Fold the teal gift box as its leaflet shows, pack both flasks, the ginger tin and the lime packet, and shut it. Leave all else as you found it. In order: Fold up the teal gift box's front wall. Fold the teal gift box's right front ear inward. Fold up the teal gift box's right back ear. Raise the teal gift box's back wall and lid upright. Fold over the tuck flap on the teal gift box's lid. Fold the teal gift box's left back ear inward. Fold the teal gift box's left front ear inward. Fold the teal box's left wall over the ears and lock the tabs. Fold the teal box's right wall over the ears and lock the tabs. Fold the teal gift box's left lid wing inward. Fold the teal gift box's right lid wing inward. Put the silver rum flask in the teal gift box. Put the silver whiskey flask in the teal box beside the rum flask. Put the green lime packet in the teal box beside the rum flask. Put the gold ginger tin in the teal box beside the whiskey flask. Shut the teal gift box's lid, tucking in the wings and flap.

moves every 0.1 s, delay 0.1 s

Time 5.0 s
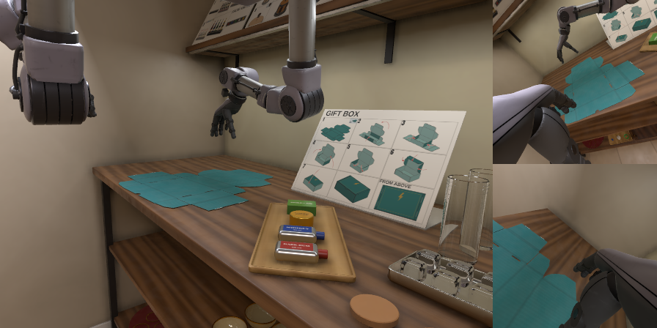C510 R483521542500600500431500572096t515488623i526605624m505606625r484606622l460602603e540492458 L393501451500600500442500418096t515512623i526395624m505394625r484394622l460398603e425493385

R482483466500472500500
R481483466499472500500
R481484466499472500500
R481483466499471501500
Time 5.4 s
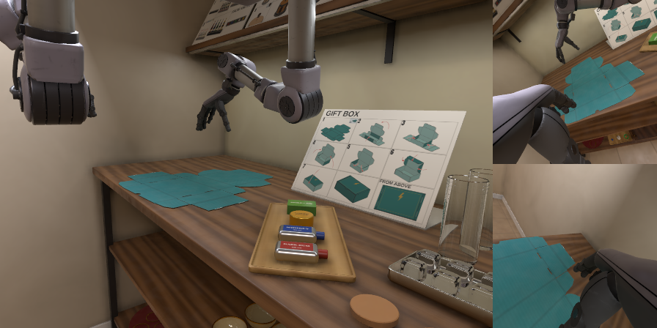C510 R475514527501600501408500539096t515488623i526605624m505606625r484606622l460602603e538493455 L393501451500600500442500418096t515512623i526395624m505394625r484394622l460398603e425493385

R481483467499472501500
R481483467499472500500
R481483466499472500500
R481482466499472502500
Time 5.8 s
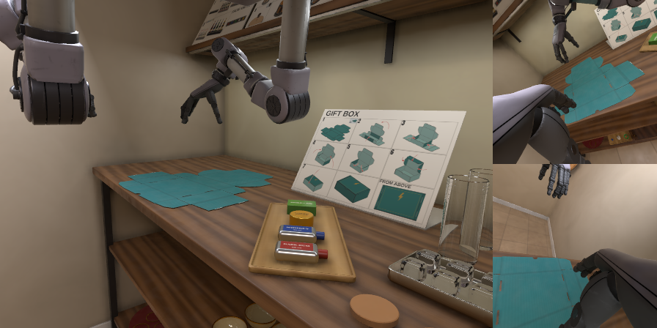C510 R467506512500600501400500498096t515488623i526605624m505606625r484606622l460602603e530494455 L393501451500600500442500418096t515512623i526395624m505394625r484394622l460398603e425493385

R483484468500475503500
R489490480500484502500
R496496492
R500499500499499500500
